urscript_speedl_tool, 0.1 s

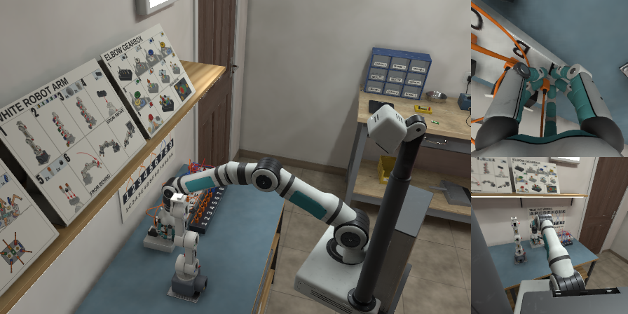R -223 1225 1309, -9 100 2, -53 -3 -85, 22, tips 0 -19 146, 17 -5 145, 11 15 146, -8 18 146, -17 -9 146. Base. Camera 1289, 3 53 85, 100 -5 0

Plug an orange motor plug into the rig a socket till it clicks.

speedl(in_tool([0.008, -0.001, 0.002, 0.00, 0.00, 0.00]), a=5)
rq_move(211)
set_thumb([0.000, -0.018, 0.006])
set_index([0.019, -0.009, 0.004])
set_middle([0.007, 0.014, 0.008])
set_ring([-0.020, 0.008, -0.001])
set_little([-0.023, 0.007, -0.002])
set_base([0.000, 0.000, 0.00])
